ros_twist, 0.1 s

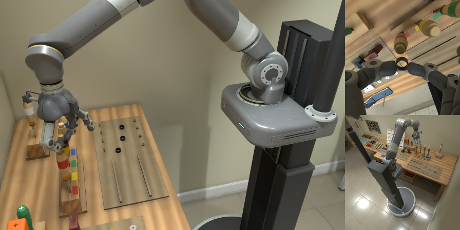R 696 -16 1130, 0 0 -100, -60 -80 0, 16, tips 0 -21 158, 30 101 174, 0 18 160, -30 100 173. Base. Camera 631 819 1721, -26 -80 -54, -95 31 1

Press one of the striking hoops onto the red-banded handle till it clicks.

twist: {linear: {x: 0.067, y: -0.032, z: -0.042}, angular: {x: 0.00, y: 0.00, z: 0.00}}
gripper: {position: 0.001}
thumb: {thumb_x: 0.000, thumb_y: 0.000, thumb_z: 0.000}
index: {index_x: 0.000, index_y: 0.000, index_z: 0.000}
middle: {middle_x: 0.000, middle_y: 0.000, middle_z: 0.000}
ring: {ring_x: 0.000, ring_y: 0.000, ring_z: 0.000}
cmd_vel: {linear: {x: 0.000, y: 0.000}, angular: {z: 0.00}}
